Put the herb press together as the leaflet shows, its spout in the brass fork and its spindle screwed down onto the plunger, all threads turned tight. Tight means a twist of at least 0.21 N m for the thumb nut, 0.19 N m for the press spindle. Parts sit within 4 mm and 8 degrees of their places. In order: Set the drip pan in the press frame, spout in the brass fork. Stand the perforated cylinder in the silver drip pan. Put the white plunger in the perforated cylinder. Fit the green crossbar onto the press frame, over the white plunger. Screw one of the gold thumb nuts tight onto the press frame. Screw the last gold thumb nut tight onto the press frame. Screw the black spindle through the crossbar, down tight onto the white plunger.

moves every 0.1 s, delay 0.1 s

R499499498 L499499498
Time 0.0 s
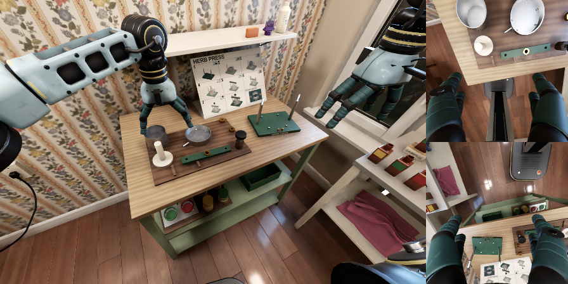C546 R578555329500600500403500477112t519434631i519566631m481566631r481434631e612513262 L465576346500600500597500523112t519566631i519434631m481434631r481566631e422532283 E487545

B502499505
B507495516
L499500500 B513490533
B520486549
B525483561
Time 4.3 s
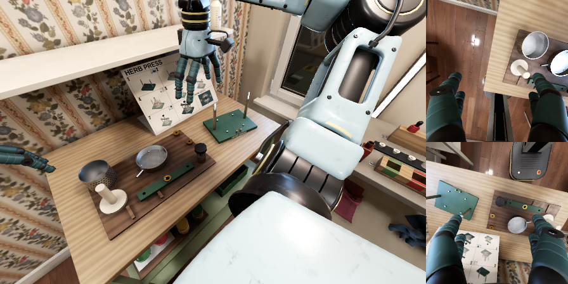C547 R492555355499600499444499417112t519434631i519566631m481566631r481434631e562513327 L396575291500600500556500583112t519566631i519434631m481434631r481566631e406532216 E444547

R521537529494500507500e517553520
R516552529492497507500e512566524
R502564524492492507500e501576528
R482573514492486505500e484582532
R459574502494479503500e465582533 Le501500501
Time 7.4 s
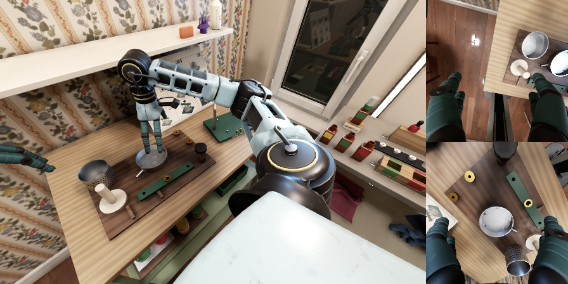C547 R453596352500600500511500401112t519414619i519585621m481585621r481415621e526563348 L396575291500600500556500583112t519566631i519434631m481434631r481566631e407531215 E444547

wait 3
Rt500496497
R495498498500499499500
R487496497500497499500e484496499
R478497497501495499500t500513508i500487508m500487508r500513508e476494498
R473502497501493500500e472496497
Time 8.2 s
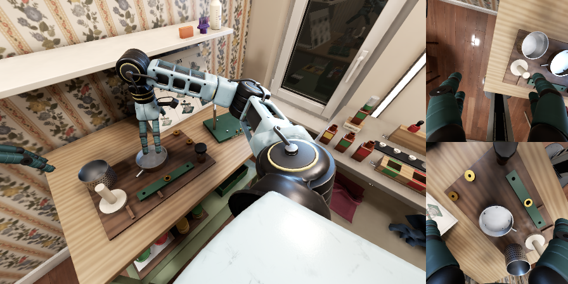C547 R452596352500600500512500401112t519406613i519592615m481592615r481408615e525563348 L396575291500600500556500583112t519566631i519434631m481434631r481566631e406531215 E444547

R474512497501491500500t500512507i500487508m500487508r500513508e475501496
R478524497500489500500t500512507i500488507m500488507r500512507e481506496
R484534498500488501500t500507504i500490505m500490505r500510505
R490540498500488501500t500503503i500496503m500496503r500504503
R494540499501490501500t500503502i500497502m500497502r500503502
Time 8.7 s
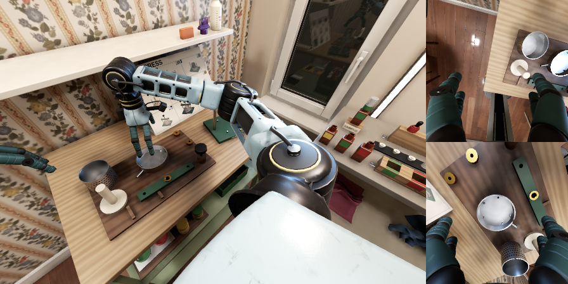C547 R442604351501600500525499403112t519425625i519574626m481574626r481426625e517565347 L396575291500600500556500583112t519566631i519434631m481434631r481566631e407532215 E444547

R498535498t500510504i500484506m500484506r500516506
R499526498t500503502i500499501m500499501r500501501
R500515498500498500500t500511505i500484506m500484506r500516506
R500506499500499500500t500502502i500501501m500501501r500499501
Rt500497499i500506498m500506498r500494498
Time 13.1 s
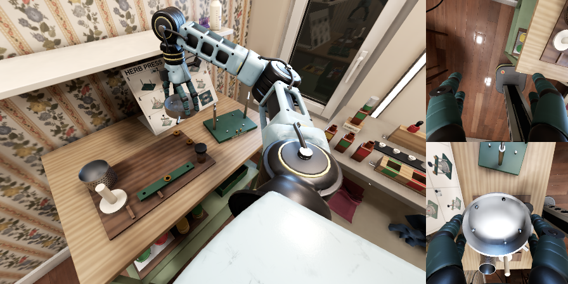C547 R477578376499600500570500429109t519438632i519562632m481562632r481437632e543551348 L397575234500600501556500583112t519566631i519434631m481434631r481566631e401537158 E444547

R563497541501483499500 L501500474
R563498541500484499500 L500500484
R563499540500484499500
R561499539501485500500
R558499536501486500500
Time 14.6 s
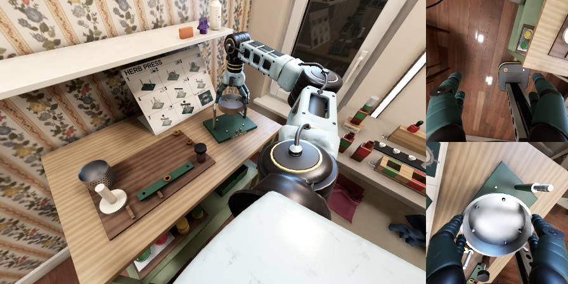C547 R521602406500600500595500469109t519438632i519562632m481562632r481438632e561551341 L397575227500600500556500583112t519566631i519434631m481434631r481566631e403539153 E444547

R501546499i501461503m501461503r501538503
R501534498i501461503m501461503r501538503
R501521498i501461503m501461503r501538503
R500510498i501461503m501461503r501538503
Ri501461503m501461503r501538503
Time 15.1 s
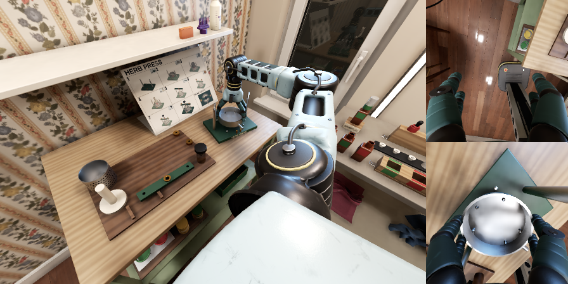C547 R521617406500600500596500473109t519438632i519562632m481562632r481438632e562553341 L397575227500600500556500583112t519566631i519434631m481434631r481566631e403539153 E444547

Ri501461503m501461503r501538503
Ri501461503m501461503r501538503
Ri501461503m501461503r501538503
Ri501461503m501461503r501538503
Ri501461503m501461503r501538503
Ri501461503m501461503r501538503 L501499498
Ri501461503m501461503r501538503 L501499497
Ri501461503m501461503r501538503
Ri501461503m501462503r501538503
Ri501461503m501462503r501538503
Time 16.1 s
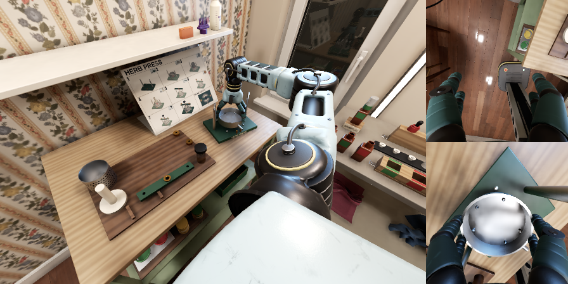C547 R521618406500600500596500473109t519438632i519562632m481562632r481438632e561553341 L397575227500600500556500583112t519566631i519434631m481434631r481566631e403539153 E444547

Ri501461503m501461503r501538503 L500500498
Ri501461503m501461503r501538503
Ri501461503m501461503r501538503
R500499498500501500500i501461503m501462503r501538503
R500501498500502500500i501461503m501462503r501538503
R500503498500503500500i501461503m501462503r501538503
R500505498i501461503m501461503r501538503
R500506498i501461503m501461503r501538503
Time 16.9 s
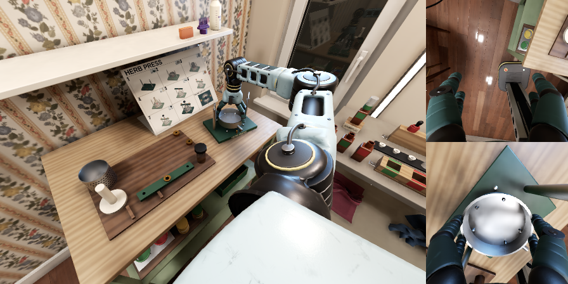C547 R521619406500600500596500471109t519438632i519562632m481562632r481438632e561553341 L397575227500600500556500583112t519566631i519434631m481434631r481566631e403539152 E444547

R500506499i501461503m501462503r501538503
R500506499i501461503m501462503r501538503
R500506499i501461503m501462503r501538503
R500506498i501461503m501462503r501538503
R500505498i501461503m501462503r501538503
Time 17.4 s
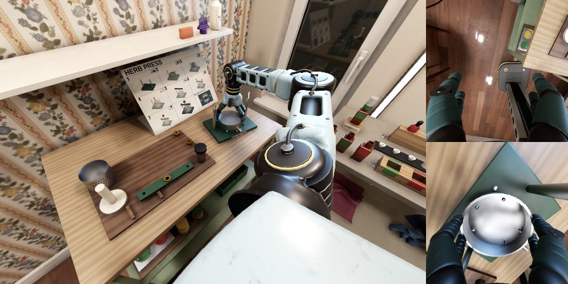C547 R521622406500600500596500471109t519438632i519562632m481562632r481438632e561554342 L397575227500600500556500583112t519566631i519434631m481434631r481566631e403539152 E444547

R500504498i501461503m501462503r501538503
Ri501461503m501462503r501538503
Ri501461503m501462503r501538503
R500501499t499524504i501461503m501462503r501537503
Ri501461503m501463503r501536503
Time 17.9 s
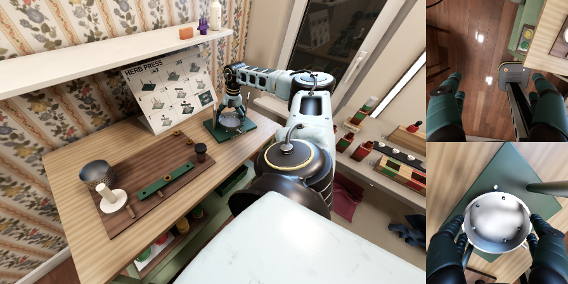C548 R521625405500600500595500470108t519438632i519562632m481561632r481439632e560556341 L396578226500600500557500582112t519566631i519434631m481434631r481566631e401541153 E444547

Ri501461503m501463503r501536503
R501503500i501461503m501463503r501536503
Ri501461503m501463503r501536503
Ri501461503m501463503r501536503
R501504500i501462503m501463503r501536503
R501506500i501462503m501463503r501536503
R501508500i501462503m501463503r501536503
R501510499i501462503m501463503r501536503
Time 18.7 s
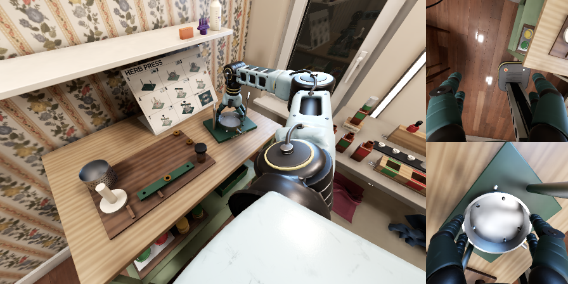C548 R521625405500600500595500470107t519438632i519562632m481561632r481439632e560556341 L396577226500600500557500582112t519566631i519434631m481434631r481566631e401541152 E444547

R501510499i501461503m502463503r502537503
Ri502461503m502463503r502537503
Ri502461503m502463503r502537503
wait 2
R501502500
R501496500
R501491500500500500500
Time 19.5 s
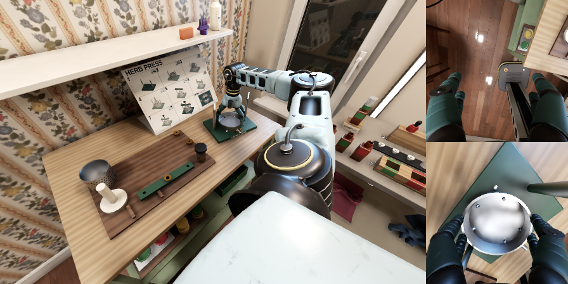C548 R521625405500600500595500470108t519438632i519562632m481561632r481438632e560557341 L396578226500600500557500582112t519566631i519434631m481434631r481566631e401541153 E444547

R501487500
R501487499
hold
hold
hold
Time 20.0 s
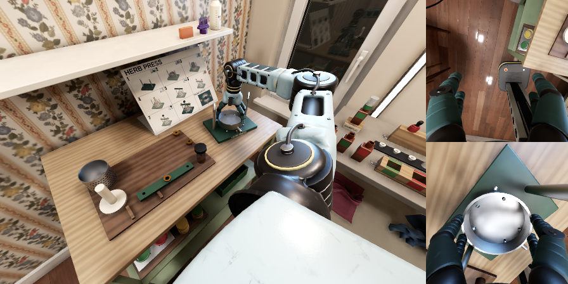C547 R521620406500600500596500471108t519438632i519562632m481561632r481439632e561553341 L397575226500600500556500583112t519566631i519434631m481434631r481566631e403539152 E444547

hold
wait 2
R500499498
R500501498
R500504498
R500505498
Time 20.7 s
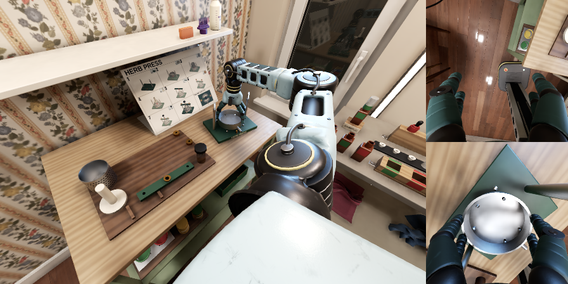C547 R521620406500600500596500470108t519438632i519562632m481561632r481439632e561553341 L397575227500600500556500583112t519566631i519434631m481434631r481566631e403539152 E444547

R500506498
R500506498
R500505498
hold
hold
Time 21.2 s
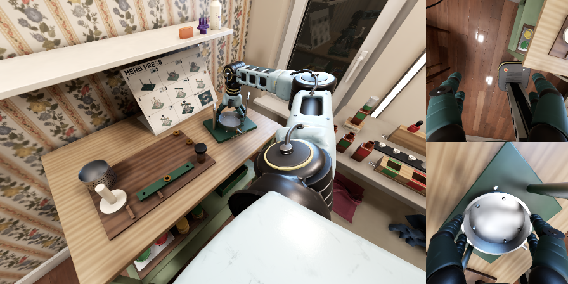C547 R521623406500600500596500470108t519438632i519562632m481561632r481438632e561554341 L397575227500600500556500583112t519566631i519434631m481434631r481566631e403539152 E444547

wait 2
Rt500512503i500481504m500481504r500519504
R501500499t501500500i500499500m500499500r500500501
Rt500498500i500502500m500502500r500498500
R501499499t499496499i500504499m500504499r500496499
R500498499t499491496i500509496m500509496r500491496
R500496499t499490495i500510495m500510495r500490495
R500489499t499493496i500507496m500507496r500493496
R500479498t500506503i500493502m500494502r500507502
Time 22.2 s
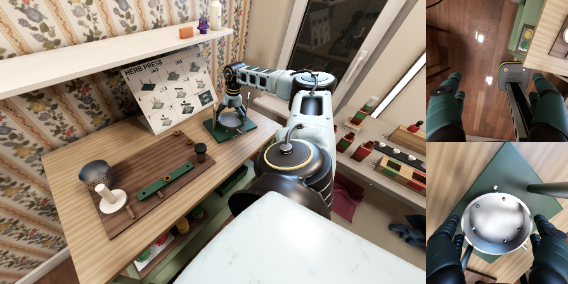C547 R521623406500600500596500470112t519429628i519570629m481569629r481430629e561554341 L397575227500600500556500583112t519566631i519434631m481434631r481566631e403539153 E444547

R499462498500499500500t500512504i500488503m500489503r500513503
R497448496i500489504r500511504
R492442493500498500500t500508502i500491502m500491502r500509502
R486443489t500506500i500493501m500493501r500507501
R479454485500498500500t500505500r500505500
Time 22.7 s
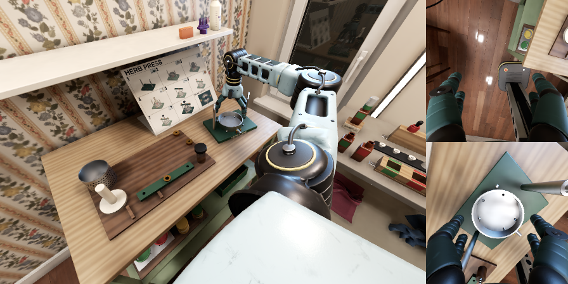C547 R519607405500600500596500472105t519439631i519561631m481561631r481440631e562551341 L397575227500600500556500583112t519566631i519434631m481434631r481566631e403539153 E444547

R472465480500498500500t500501500i500498500m500498500r500501500
R463479474500497500500t500506502i500489502m500488502r500510502
R454488469t500501500i500499500m500499500r500501500
R446495463499497500500t500508501i500489502m500489502r500511502
R441497460499497500500t500514501i500480501m500480501r500520501
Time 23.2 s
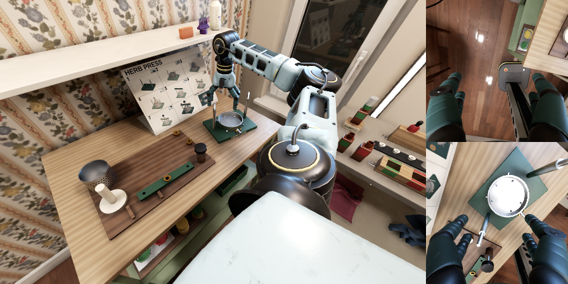C548 R506598395500600501597500474091t519445632i519553632m481553632r481447632e559554341 L396577226500600500557500582112t519566631i519434631m481434631r481566631e401541152 E444547

R438499457499496500500t500498499i500504499m500503499r500496499
R437499457500496500500
R436500456500495500500m500514498e466507512
R436499456r500493498
R436499456499496501500
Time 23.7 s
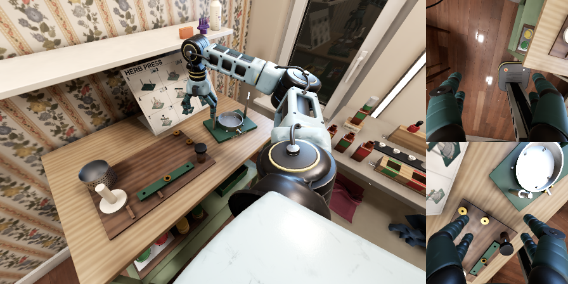C547 R485596383501600501598499479092t519445631i519553632m481553632r481447632e551554346 L397575227500600500556500583112t519566631i519434631m481434631r481566631e403539153 E444547

R436499456499496501500
R436499456500495501500
R437500456500495501500
R437500457500495501500
R437500457500496501500
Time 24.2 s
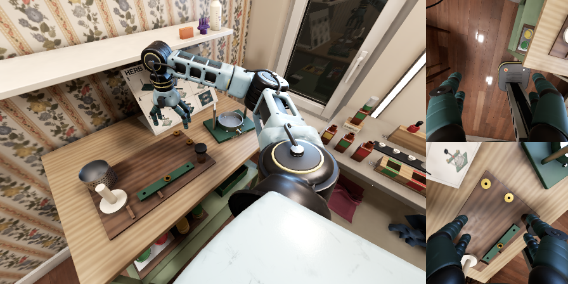C547 R461596366501600500599499485096t519444631i519556631m481556631r481444631e533557349 L397575227500600500556500583112t519566631i519434631m481434631r481566631e403539153 E444547

R436501457500496500500
R436502456500496500500
R436502456500496501500
R437503456500496501500
R437504456500496501500
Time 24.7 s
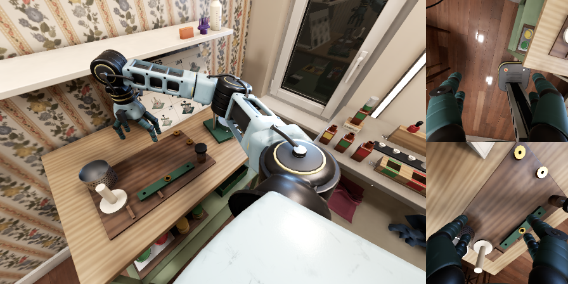C547 R436597350501600500600499490096t519444631i519556631m481556631r481444631e510559346 L397575227500600500556500583112t519566631i519434631m481434631r481566631e403539153 E444547

R438505457
R441508460500497501500
R446510463
R454513469501498501500
R463515475501498501500
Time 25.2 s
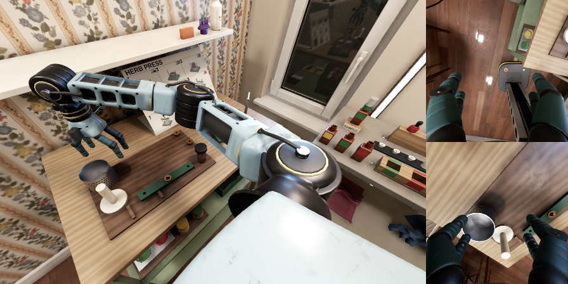C547 R412599334501600500600499494096t519444631i519556631m481556631r481444631e487558335 L397575227500600500556500583112t519566631i519434631m481434631r481566631e403539153 E444547

R475518483
R485519490
R494515496
hold
R501503500
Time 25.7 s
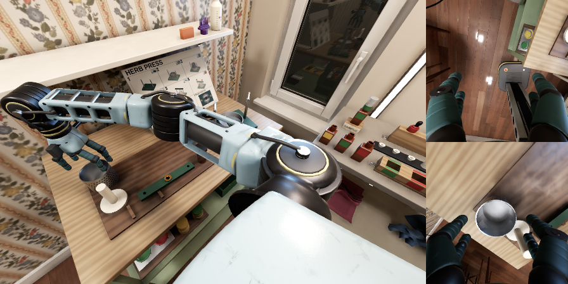C547 R402606327501600500600499496096t519444631i519556631m481556631r481444631e478558325 L398575227500600500556500583112t519566631i519434631m481434631r481566631e404539153 E444547

hold
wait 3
R502500501
hold
hold
R502499501
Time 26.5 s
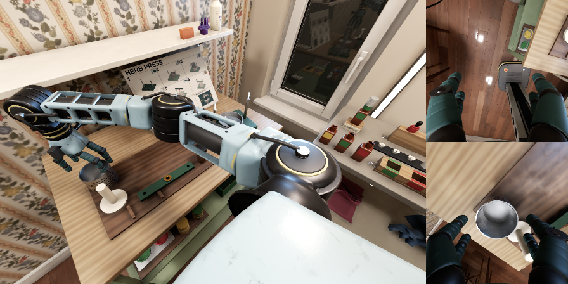C547 R402607327500600500600500496096t519444631i519556631m481556631r481444631e478559325 L397575227500600500556500583112t519566631i519434631m481434631r481566631e404539153 E444547

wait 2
R502505499
R502511498
R502519498
R502523499
R502524499499499501500
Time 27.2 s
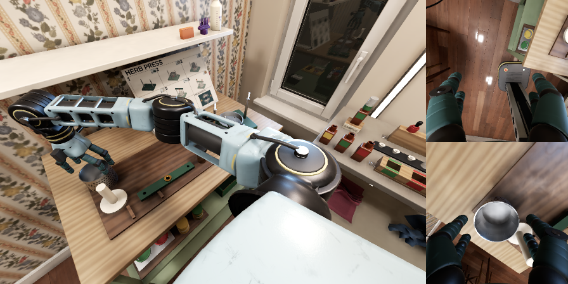C547 R402610327501600501600500496096t519444631i519556631m481556631r481444631e478560326 L397575227500600500556500583112t519566631i519434631m481434631r481566631e403539153 E444547

R502523499t500506500i500495500m500495500r500506500
R502518500t500512500i500489500m500489500r500513500
R502514500500500500500t500512500i500489500m500489500
R502508500t500502500i500497500m500497500r500504500
Rt500507501i500488501m500488501r500512501
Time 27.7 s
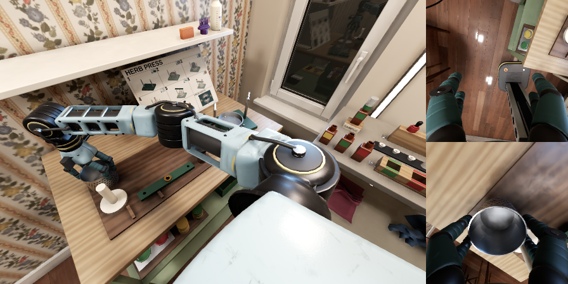C547 R402618327500600500600500497079t519453631i519548631m481549631r481453631e479564325 L397575227500600500556500583112t519566631i519434631m481434631r481566631e403539153 E444547

Rt500516500i500474499m500474499r500525499
R501501500t500523498i500465496m500465496r500534496
Ri500466496
Rm500466496
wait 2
R501490500
R502478501
R504459502
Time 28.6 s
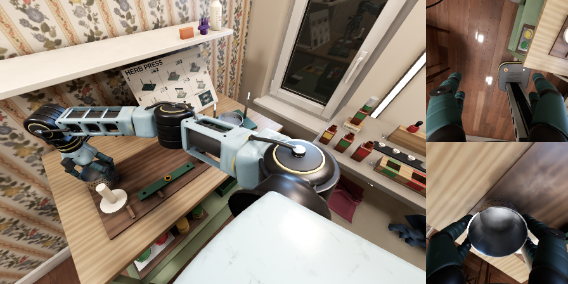C547 R402618327500600500600500497076t519455631i519547632m481547632r481455631e478564325 L397575227500600500556500583112t519566631i519434631m481434631r481566631e403539153 E444547

R509445504500501500500
R517436509500502500500
R525433515500503500500
R535437522
R544443529500503500500e534474529 Le499501501
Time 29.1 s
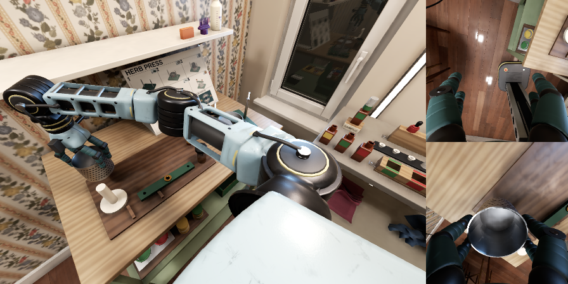C547 R405599329500600500600500495076t519455631i519547632m481547632r481455631e481556329 L398575227500600500556500583112t519566631i519434631m481434631r481566631e404539153 E444547

R552452534500503500500e545472533
R557460537500503500500e551471532
R561468539499503499500e556475529
R564475540499503499500
R565480541499504499500
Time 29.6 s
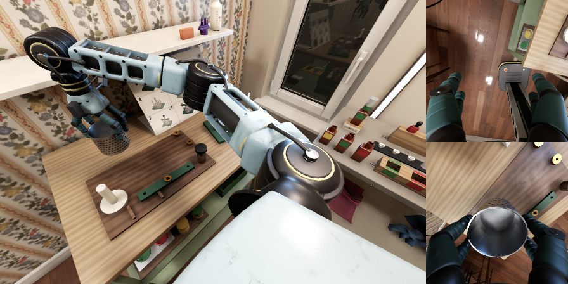C547 R426581343499600500600501491076t519455631i519547632m481547632r481455631e502545343 L398576227500600500556500583112t519566631i519434631m481434631r481566631e403539153 E444547

R566485542
R566489542500504499500
R567491542500504499500
R567494542500504499500
R567496543500504499500
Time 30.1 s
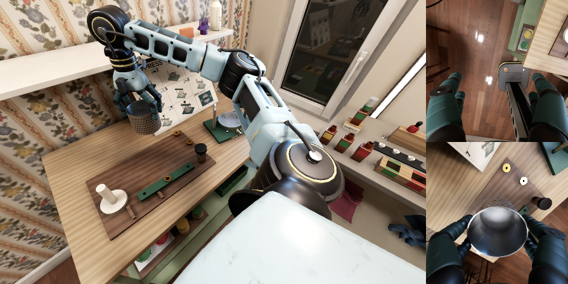C547 R450575359500600500599500486076t519455631i519547632m481547632r481455631e524546349 L397576227500600500556500583112t519566631i519434631m481434631r481566631e403539152 E444547

R567498543500504499500
R567498543500504500500
R566499542500504500500
R566499542500504500500
R566499541500504499500
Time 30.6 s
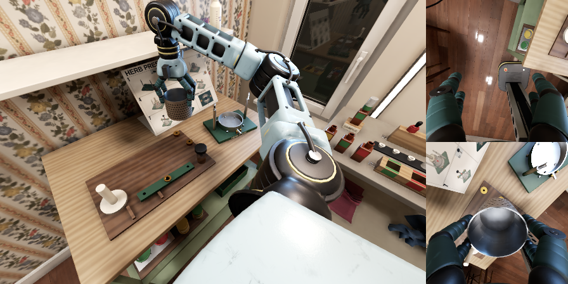C547 R472575374499600500598501482076t519455631i519547632m481547632r481455631e540547348 L397576227500600500556500583112t519566631i519434631m481434631r481566631e403539152 E444547

R566499541500504499500
R566499541501504499500
R565499541
R562499539501503499500
R557500536501503500500
